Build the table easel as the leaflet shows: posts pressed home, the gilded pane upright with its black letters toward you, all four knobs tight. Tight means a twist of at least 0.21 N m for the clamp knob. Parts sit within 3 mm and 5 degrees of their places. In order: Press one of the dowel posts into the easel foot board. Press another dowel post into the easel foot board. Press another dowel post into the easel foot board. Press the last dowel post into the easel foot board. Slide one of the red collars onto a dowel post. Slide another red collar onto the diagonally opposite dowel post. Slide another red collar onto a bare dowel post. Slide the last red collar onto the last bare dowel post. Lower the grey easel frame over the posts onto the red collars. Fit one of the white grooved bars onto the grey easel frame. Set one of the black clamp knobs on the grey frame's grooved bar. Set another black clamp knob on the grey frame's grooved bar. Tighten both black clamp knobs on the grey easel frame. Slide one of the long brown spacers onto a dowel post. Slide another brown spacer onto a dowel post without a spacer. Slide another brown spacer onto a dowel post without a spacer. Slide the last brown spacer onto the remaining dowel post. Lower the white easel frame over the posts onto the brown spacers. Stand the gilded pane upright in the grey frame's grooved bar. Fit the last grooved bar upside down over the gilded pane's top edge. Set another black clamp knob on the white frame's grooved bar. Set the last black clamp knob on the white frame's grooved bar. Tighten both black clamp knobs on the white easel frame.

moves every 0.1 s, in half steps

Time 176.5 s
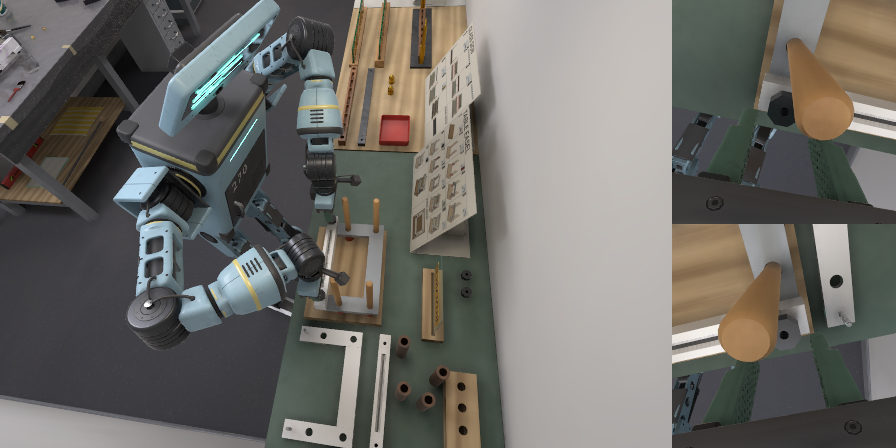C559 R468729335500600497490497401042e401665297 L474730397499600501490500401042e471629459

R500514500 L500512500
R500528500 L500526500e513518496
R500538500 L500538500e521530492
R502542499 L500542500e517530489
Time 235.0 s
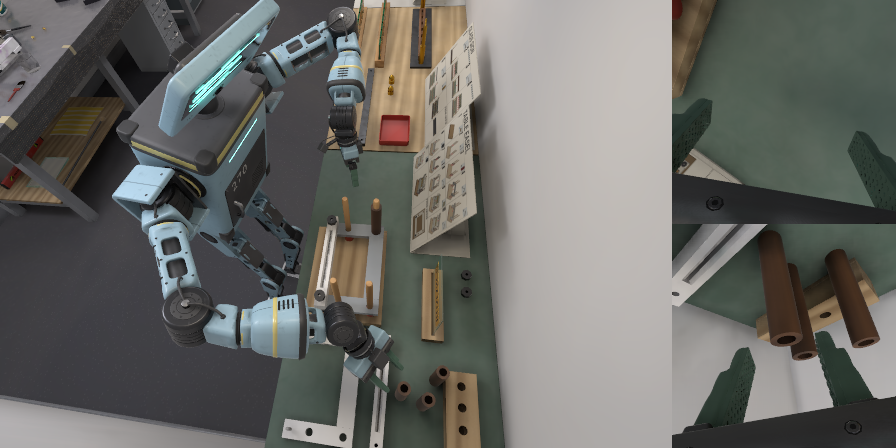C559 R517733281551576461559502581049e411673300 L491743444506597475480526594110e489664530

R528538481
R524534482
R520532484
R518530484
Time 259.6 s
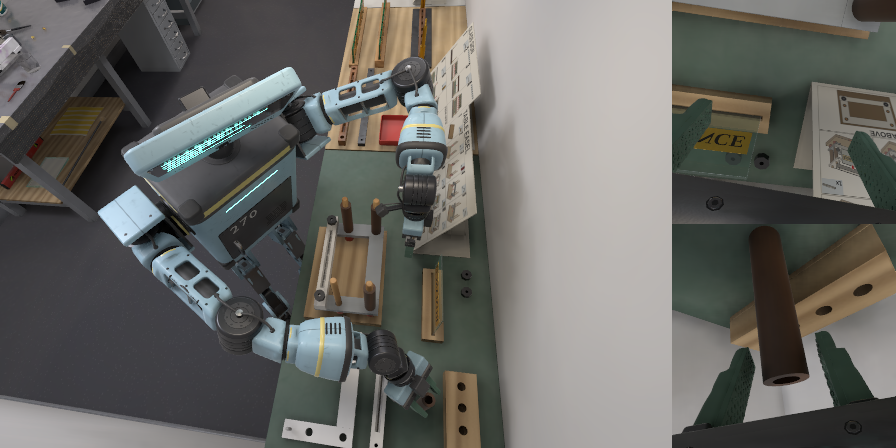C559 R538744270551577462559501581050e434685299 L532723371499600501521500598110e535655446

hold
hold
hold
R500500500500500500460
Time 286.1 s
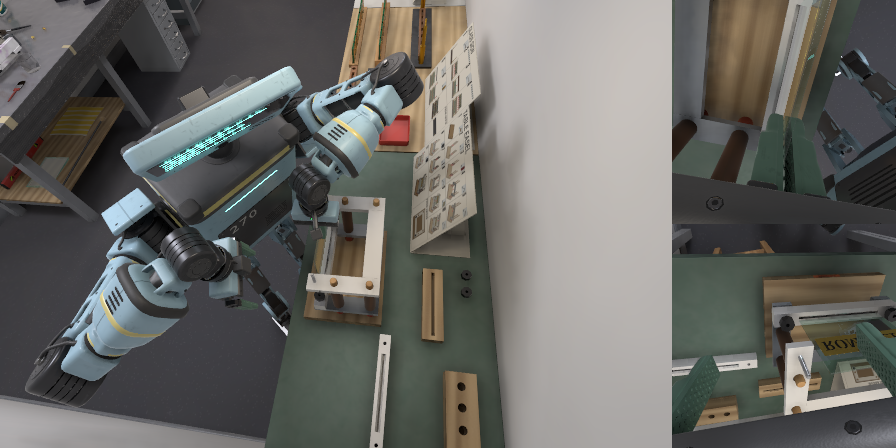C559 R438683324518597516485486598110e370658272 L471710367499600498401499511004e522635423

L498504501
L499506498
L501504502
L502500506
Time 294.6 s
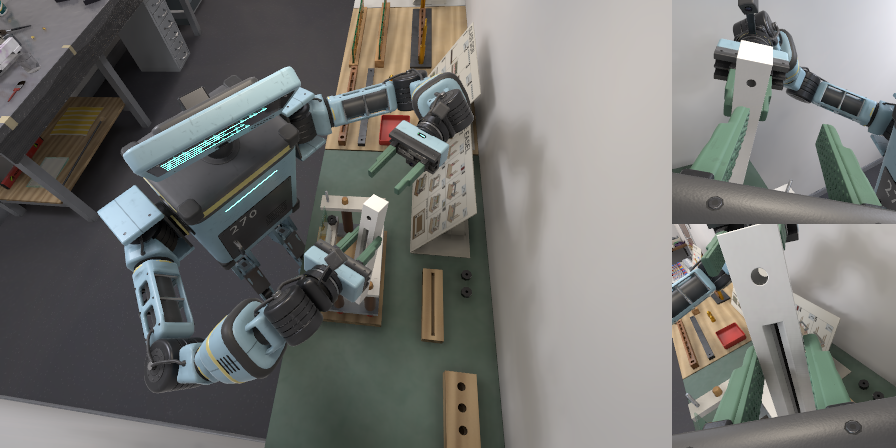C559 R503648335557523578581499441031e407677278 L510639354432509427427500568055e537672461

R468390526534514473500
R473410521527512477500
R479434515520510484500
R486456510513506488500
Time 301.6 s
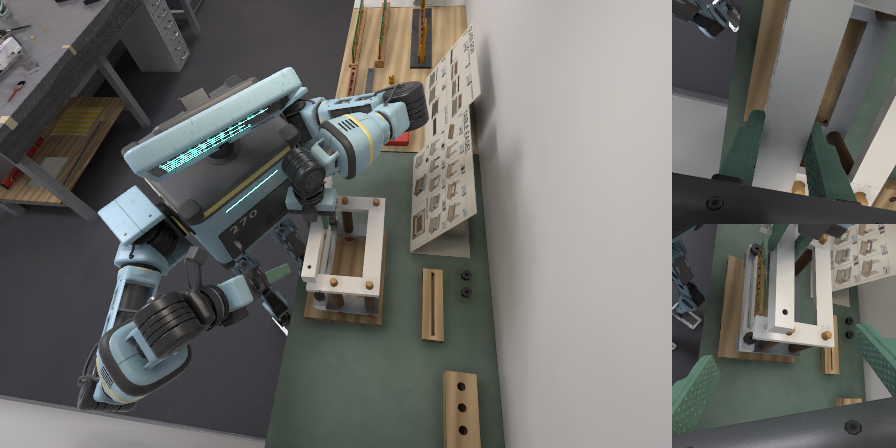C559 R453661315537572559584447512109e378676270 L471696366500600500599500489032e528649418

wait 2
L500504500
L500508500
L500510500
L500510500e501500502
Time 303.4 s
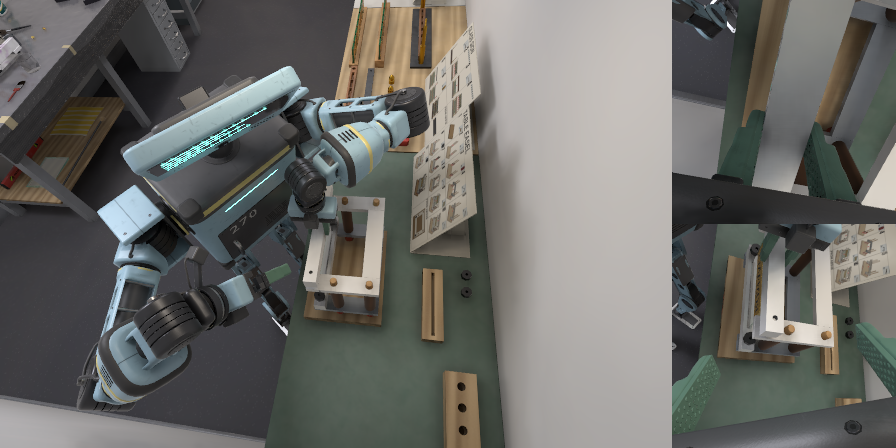C559 R453661315537572559584447512109e378676270 L471704366500600500599500489032e529652417

L498510501
L500510500
L500510500
L502510501
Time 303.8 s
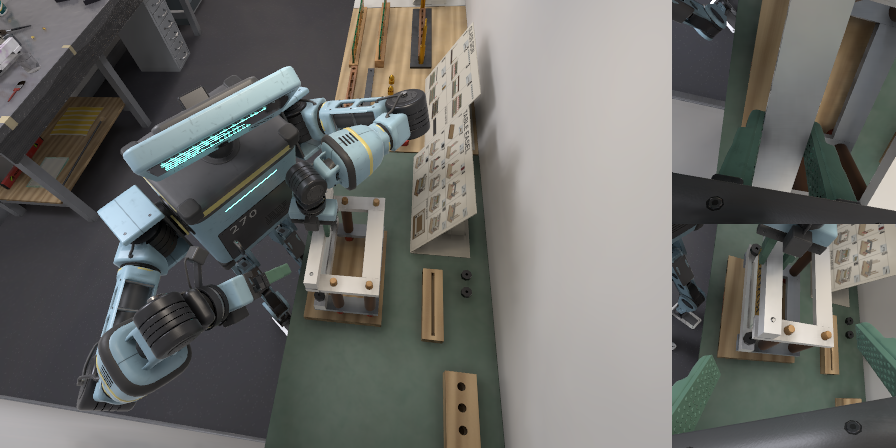C559 R453661315537572559584447512109e378676270 L471706366500600500599500489032e529654416

L502510501500500500500
L502510499
L502508499
L500508500
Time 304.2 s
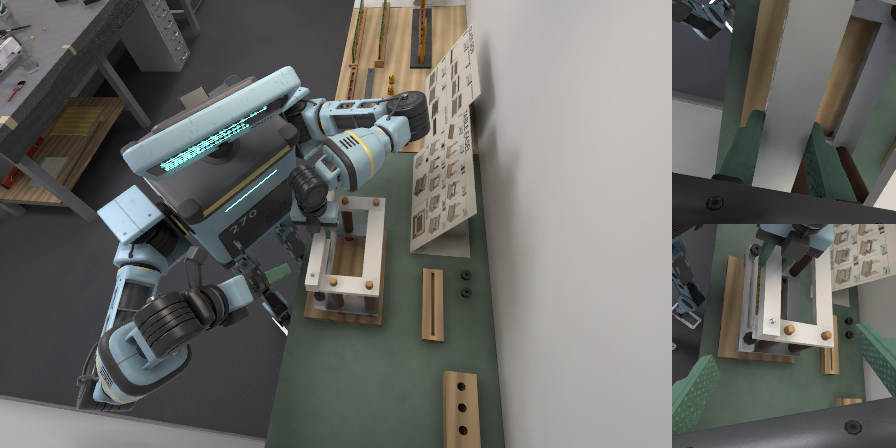C559 R453661315537572559584447512109e378676270 L471709366500600500599500489032e530655416

L500506500
hold
hold
L500502500500500500514
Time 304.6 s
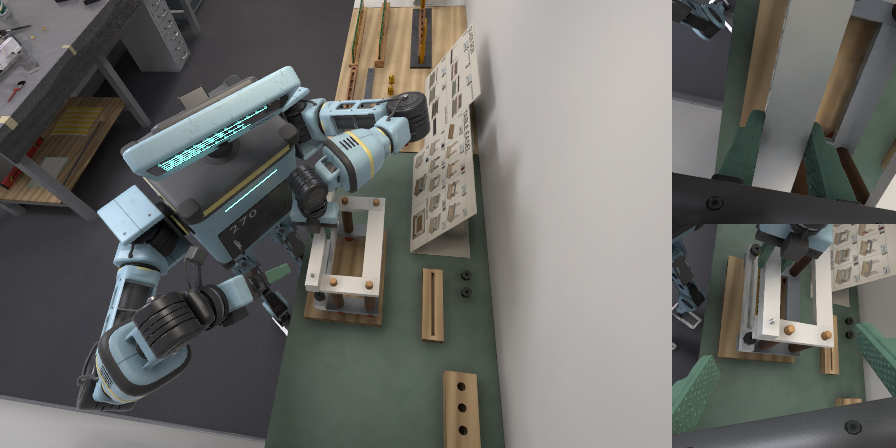C559 R453661315537572559584447512109e378676270 L471710366500600500599500489032e530656416

hold
hold
hold
L500494500
L500478500
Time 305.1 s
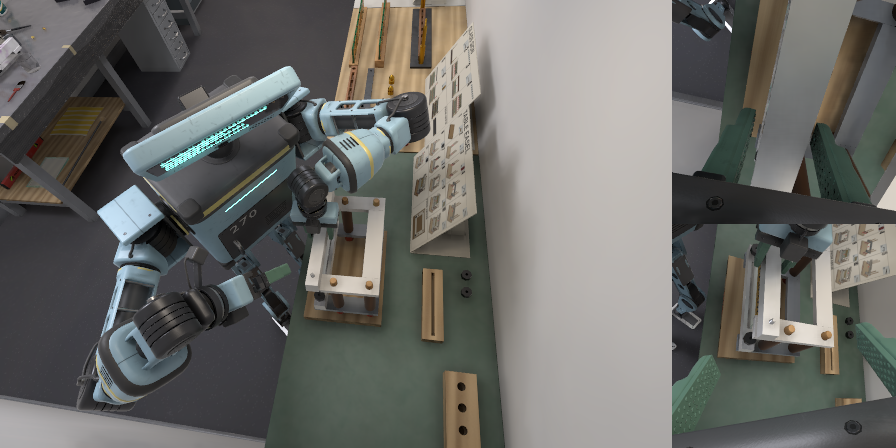C559 R453661315537572559584447512109e378676270 L471709366500600500599500489046e530656416

L502458499e495472510
L510434499500500500503
L532434495500498500500
L573466485498490501496
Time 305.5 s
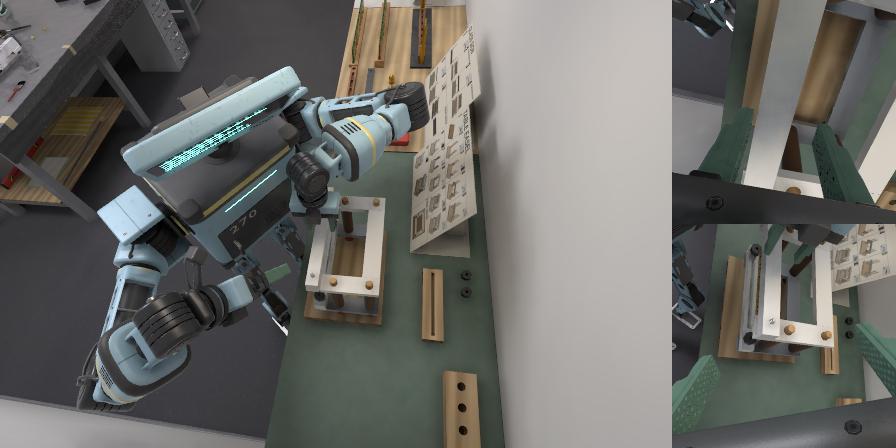C559 R453661315537572559584447512109e378676270 L474697366500600500599500489049e529650420

L608498476496480501500
L622514474494468500500e524528551
L624518474491460498500e517518551
L624518474489454497500
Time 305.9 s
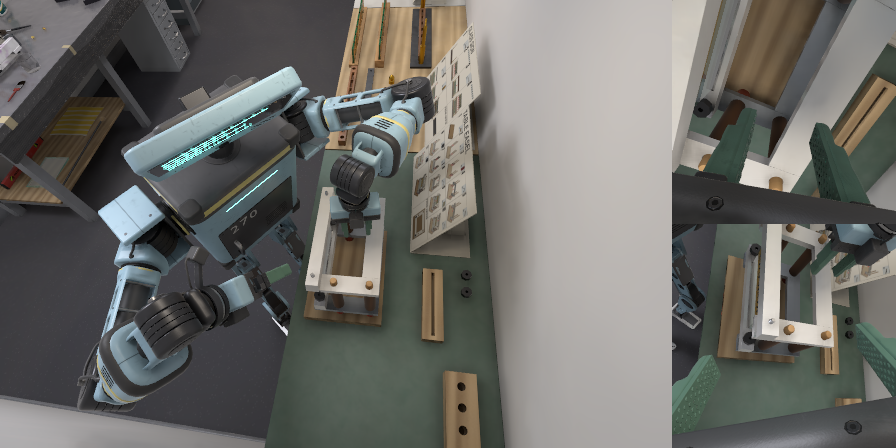C559 R453661315537572559584447512109e378676270 L499699360500600496599500511044e534655430

L624520474489448497500
L623526472488446495500
L623532472489446493500
L620544475489446493500
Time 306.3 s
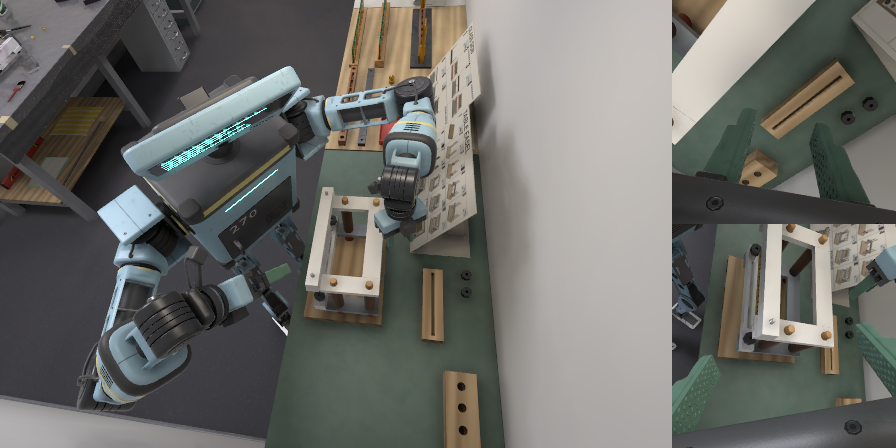C559 R453661315537572559584447512109e378676270 L526704355506599489587500549044e536661436

L612558477489444491500e505522503
L604572477489442491500
L596582480490444488500
L585596483492444488500
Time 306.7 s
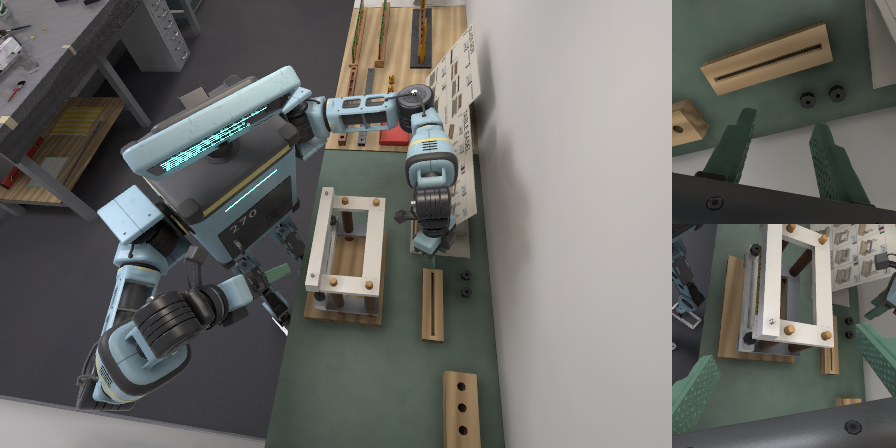C559 R453661315537572559584447512109e378676270 L547717351516598487563500577044e537667434

L573602485492446488500
L563606487495450489500
L555598490497454489500
L545584491497462490500
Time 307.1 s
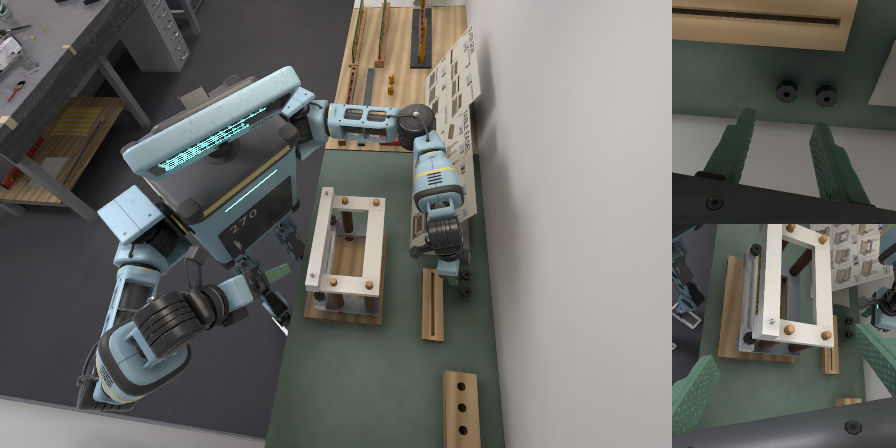C559 R453661315537572559584447512109e378676270 L564741348529596494525499597044e537678427

L531564493498472492500
L519544494496480495500
L511524497497488497500
L503510497499496498500
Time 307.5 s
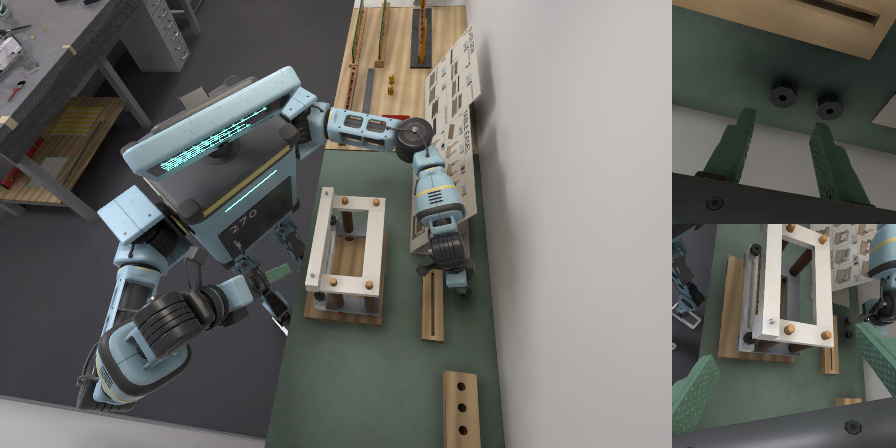C559 R453661315537572559584447512109e378676270 L569752347533594497509500600044e536683422

hold
L500500500
hold
L502504499
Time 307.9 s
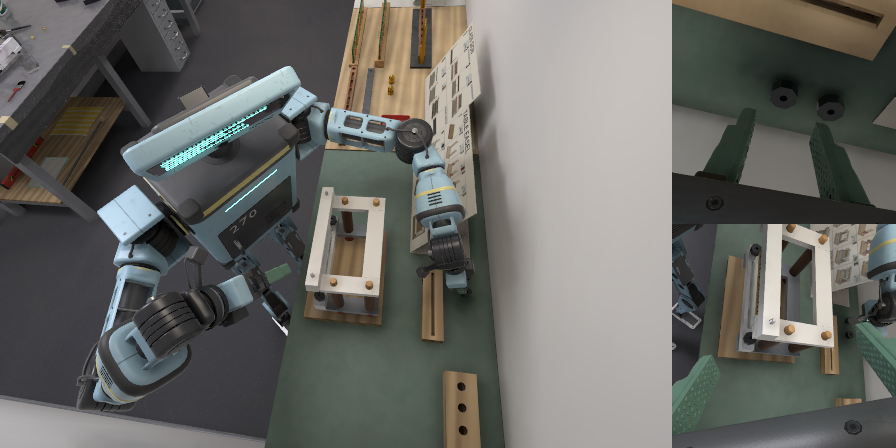C559 R453661315537572559584447512109e378676270 L569752347534594497509500600044e536683422

L506516498
L510530499
L515544500
L518550499
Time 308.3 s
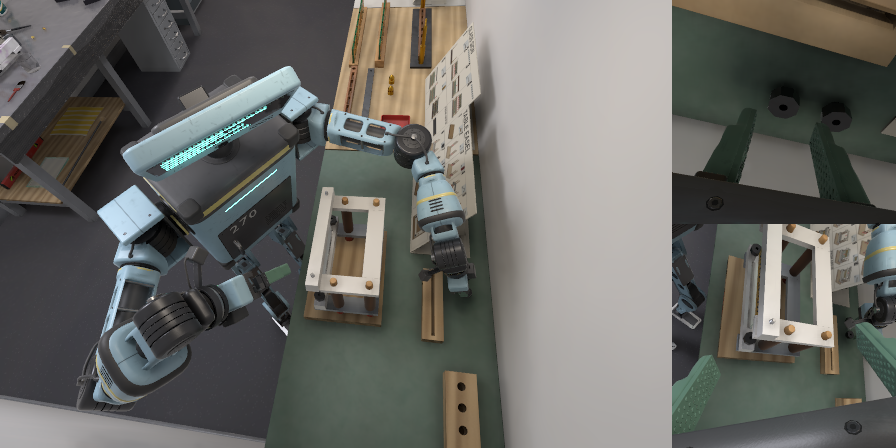C559 R453661315537572559584447512109e378676270 L572759347533594498509499600044e535686421

L516546497
L514540498
L515540500
L515536500
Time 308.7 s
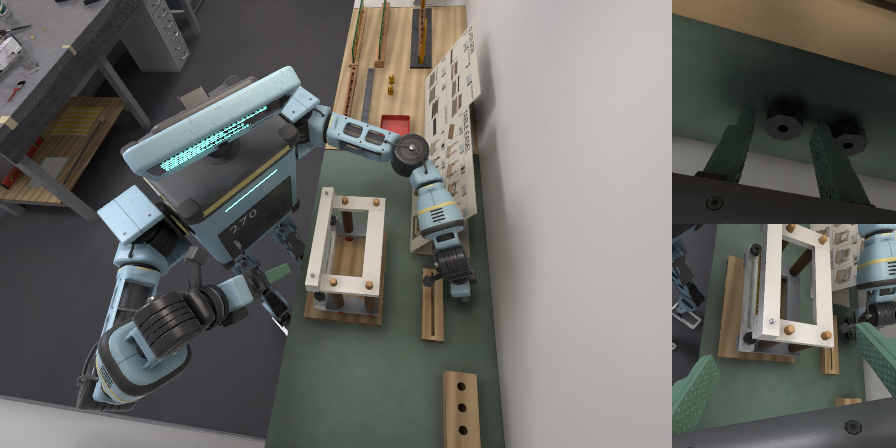C559 R453661315537572559584447512109e378676270 L575769347533594498509499600044e533692418

L510528499
L506516498
L502508499
hold
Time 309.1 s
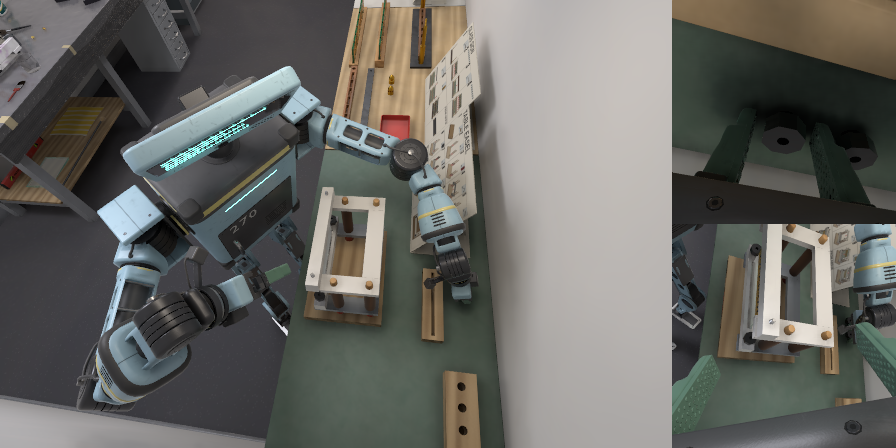C559 R453661315537572559584447512109e378676270 L576772347534594497509500600044e532694416

hold
L500500500500500500460
L500500500500500500460
L500500500500500500460
hold
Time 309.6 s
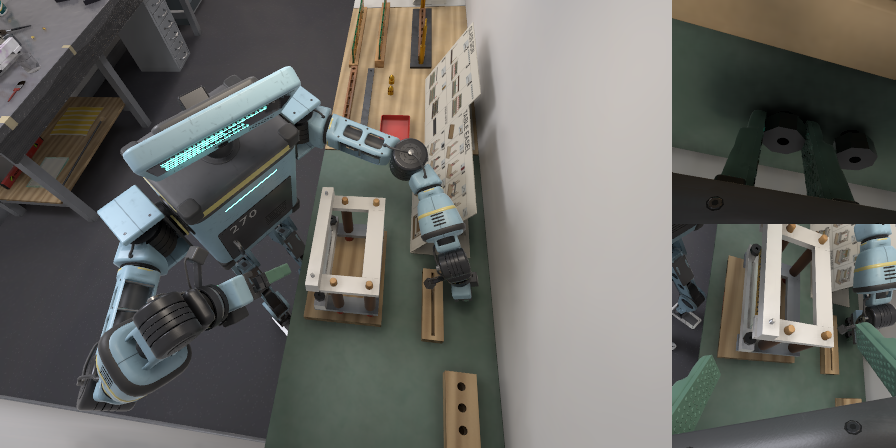C559 R453661315537572559584447512109e378676270 L576772347534594497509500600029e532694416

L500498500
L500486500
L499470498
L488446493
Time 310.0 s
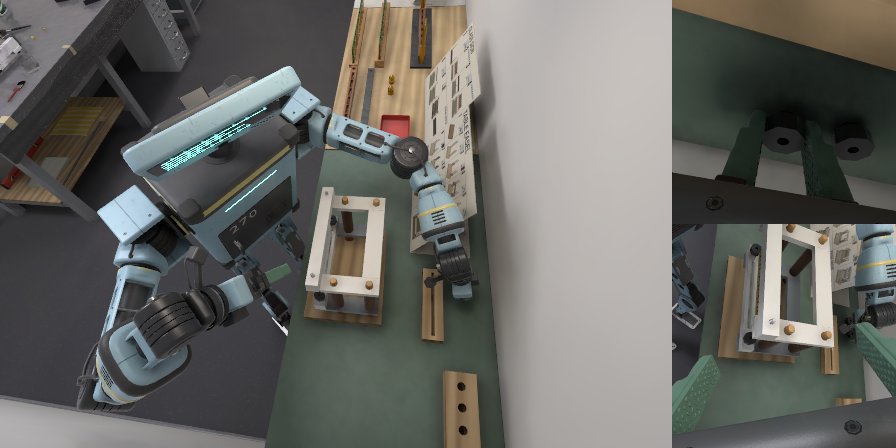C559 R453661315537572559584447512109e378676270 L576770347534594497509500600029e533693417

L471422488500502500500
L449410478500506500500e508444506
L428410469500510500500
L416412464502516501500
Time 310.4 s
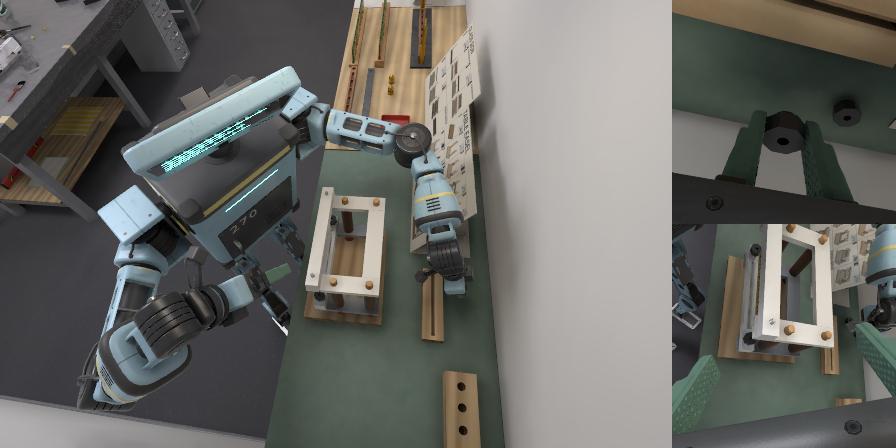C559 R453661315537572559584447512109e378676270 L566751342534594495513500599029e535682418

L415410461501520502500
L415412461501524502500
L416412463500526500500
L414414465500526500500
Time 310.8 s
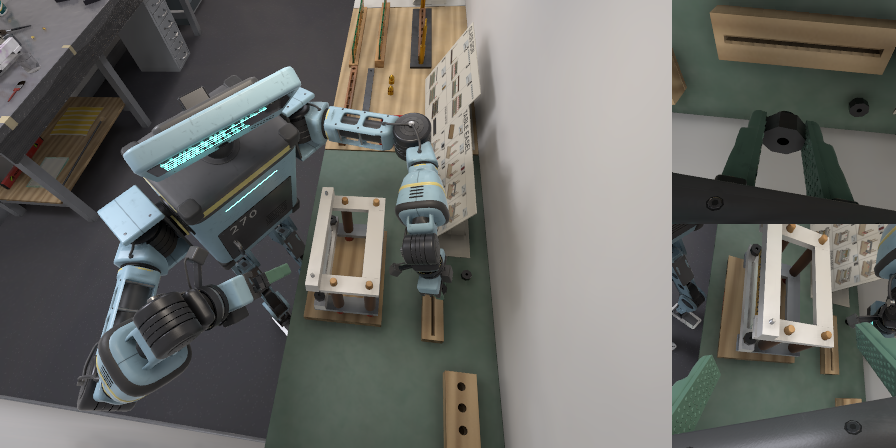C559 R453661315537572559584447512109e378676270 L548731334532594490530500595029e533672416

L412414466500528500500
L408418471502528501500
L401422477502528501500
L395430485500528500500
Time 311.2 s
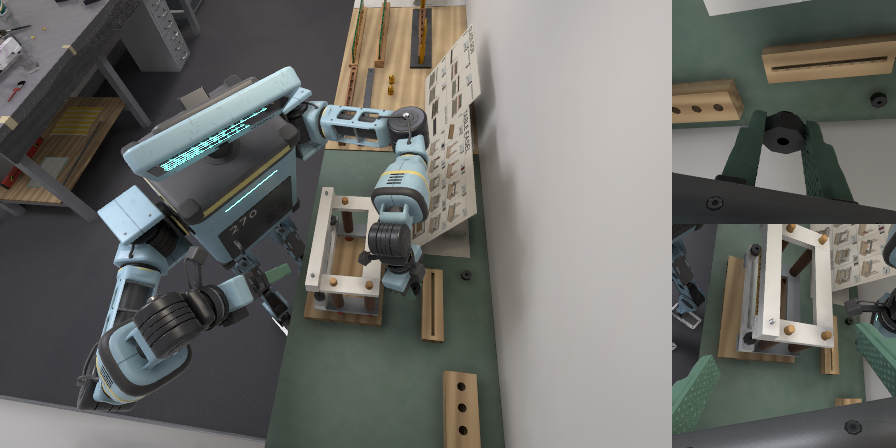C559 R453661315537572559584447512109e378676270 L527713327530594484550499587029e529663411

L390438495500528500500
L387446505500528500500e478458484
L384452510501528502500
L382458517501526502500
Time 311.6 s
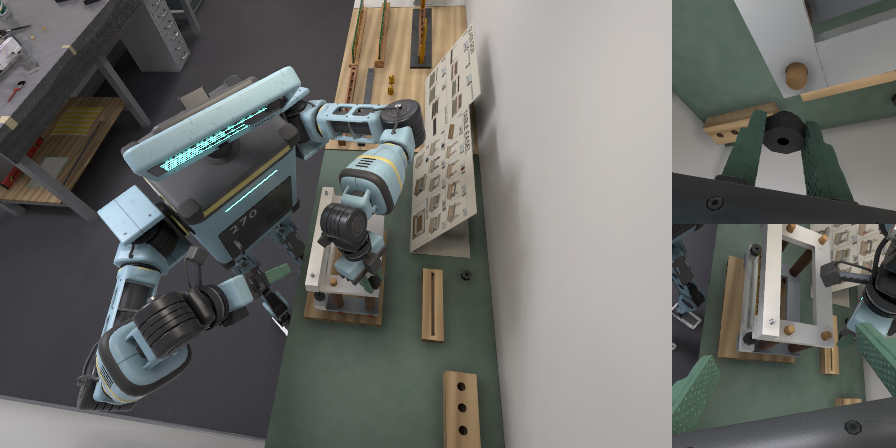C559 R453661315537572559584447512109e378676270 L506701327527594478565499576029e525654407

L381464521501524502500
L384466524500520500500
L390470524500514500500
L410490519
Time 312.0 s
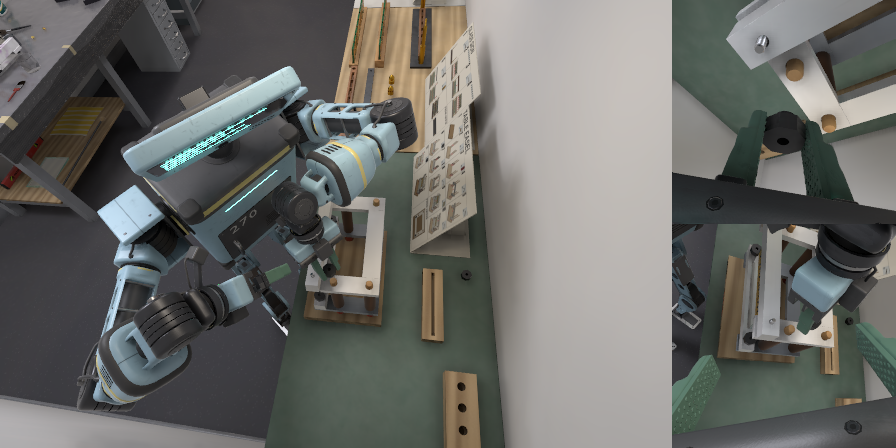C559 R453661315537572559584447512109e378676270 L477693333522594474577499563029e519647402

L437514513501502502500
L467528508
L489526503
L498516501
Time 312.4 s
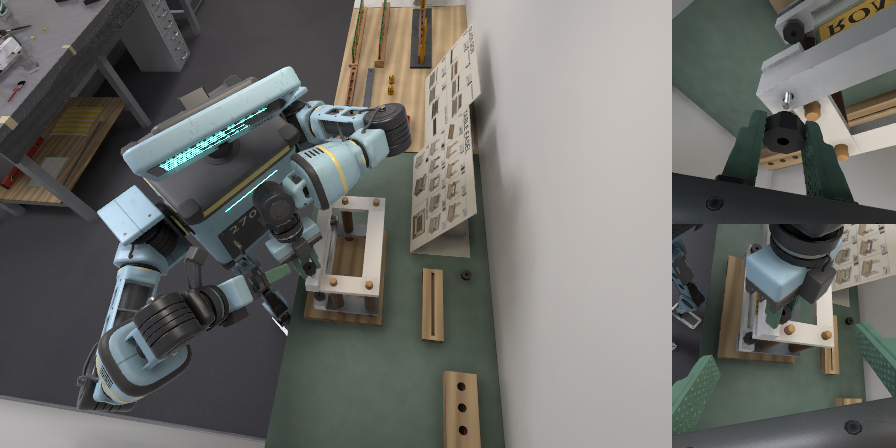C559 R453661315537572559584447512109e378676270 L468697335521594474578500563029e516648398

L500506500
hold
hold
hold
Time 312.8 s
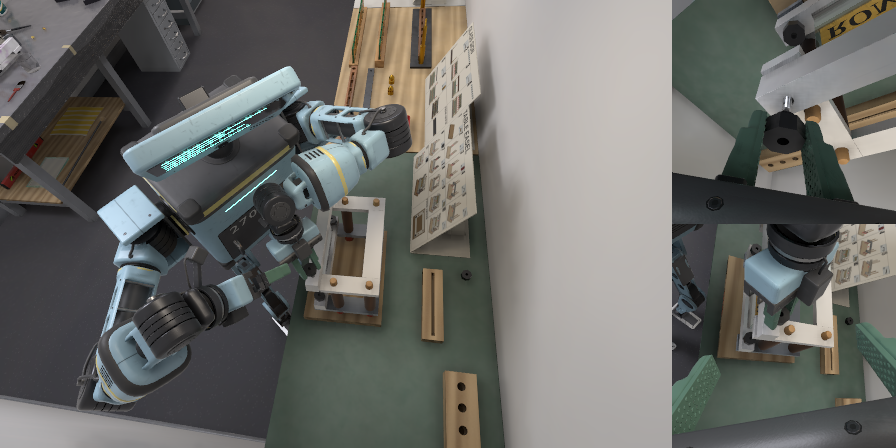C559 R453661315537572559584447512109e378676270 L468697335521594474578500563029e516648398

L502504499
L502508499
L500510500
L500510500
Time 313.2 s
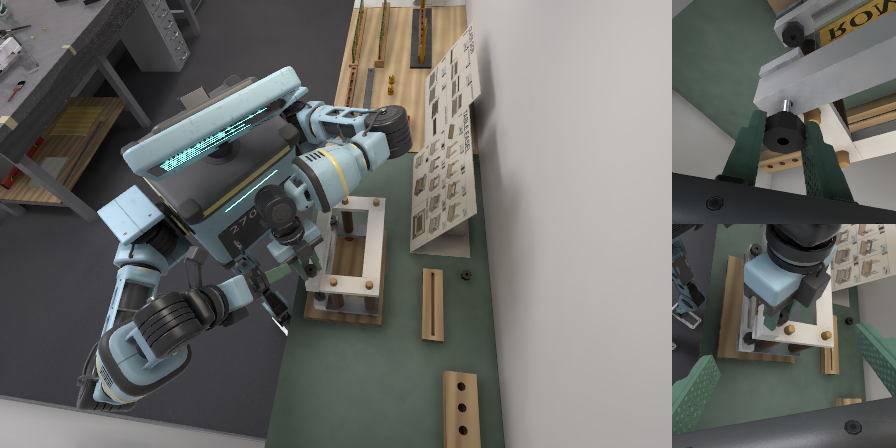C559 R453661315537572559584447512109e378676270 L469699334521594474578500563029e516649398

L500512500
L500512500e500500500
L500510500e498496501
L500508500
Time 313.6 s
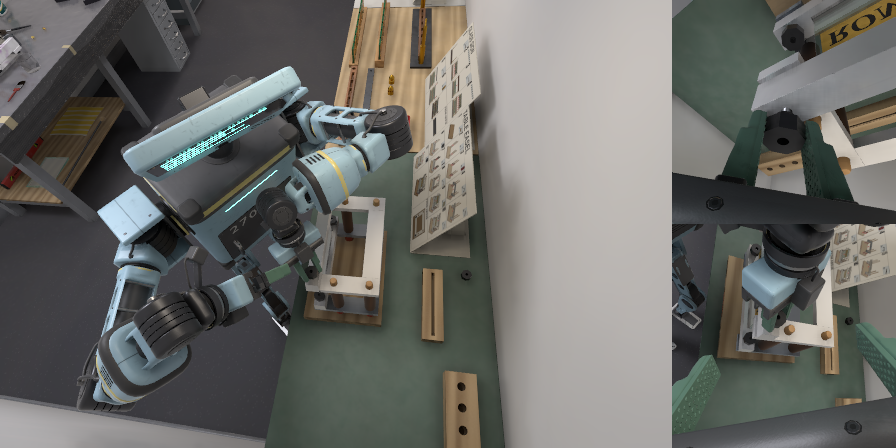C559 R453661315537572559584447512109e378676270 L468701334521594474578500563029e516649397

L500506500
L500504500
hold
hold
L500502500500500500515
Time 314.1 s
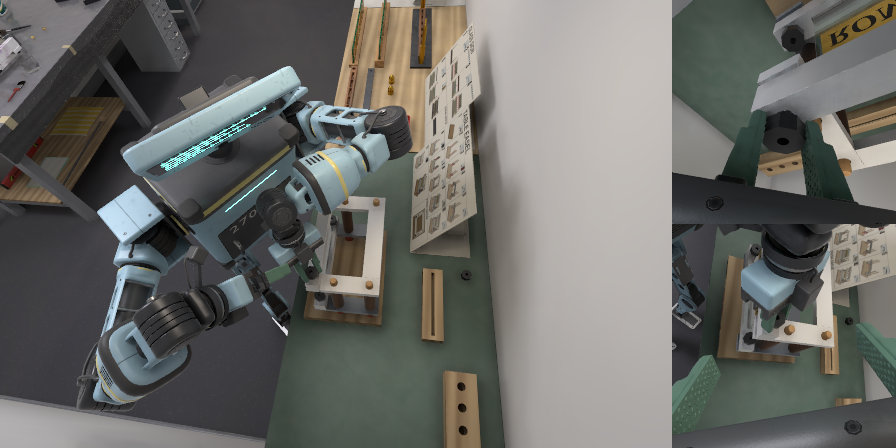C559 R453661315537572559584447512109e378676270 L468702334521594474578500563029e516649397

hold
hold
hold
R500500500497500503500 L498494501
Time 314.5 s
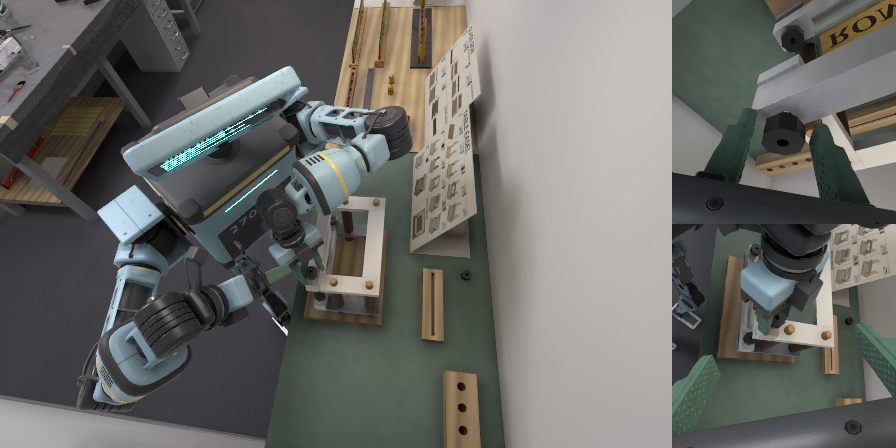C559 R453661315537572559584447512109e378676270 L468702334521594474578500563044e516649397

R498502499492498509500 L495478506
R496504499486496517500 L496458514
R495504497480496525500 L504438522
R495504497478496525500e526452509 L530440524500496500500
